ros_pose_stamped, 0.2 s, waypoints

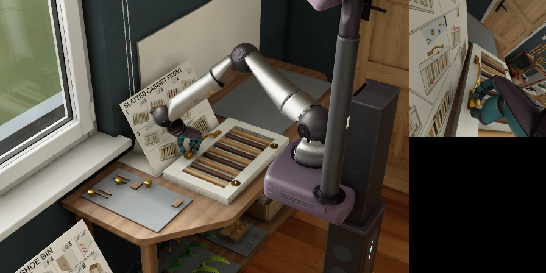R 593 -82 58, 0 0 -100, -29 -96 0, 18, tips 15 29 124, 24 62 125, 7 62 125, -10 43 56, -22 42 51. Base. Camera -540 1453 1382, 47 -69 -55, -83 -56 -1
pose: {position: {x: 0.5926, y: -0.0817, z: 0.0578}, orientation: {x: 0.989, y: -0.145, z: 0.001, w: 0.001}}
gripper: {position: 0.0181}
thumb: {thumb_x: 0.0149, thumb_y: 0.0292, thumb_z: 0.1242}
index: {index_x: 0.0242, index_y: 0.0621, index_z: 0.1248}
middle: {middle_x: 0.0067, middle_y: 0.0624, middle_z: 0.1253}
ring: {ring_x: -0.0099, ring_y: 0.0430, ring_z: 0.0560}
little: {little_x: -0.0217, little_y: 0.0417, little_z: 0.0511}
base: {forward: 0.0000, left: 0.0000, turn_left: 0.000}

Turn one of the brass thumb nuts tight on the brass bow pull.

pose: {position: {x: 0.5925, y: -0.0813, z: 0.0571}, orientation: {x: 0.968, y: -0.250, z: 0.000, w: 0.001}}
gripper: {position: 0.0169}
thumb: {thumb_x: 0.0149, thumb_y: 0.0282, thumb_z: 0.1242}
index: {index_x: 0.0242, index_y: 0.0631, index_z: 0.1248}
middle: {middle_x: 0.0067, middle_y: 0.0634, middle_z: 0.1253}
ring: {ring_x: -0.0100, ring_y: 0.0433, ring_z: 0.0558}
little: {little_x: -0.0209, little_y: 0.0412, little_z: 0.0512}
base: {forward: -0.0001, left: -0.0001, turn_left: 0.000}
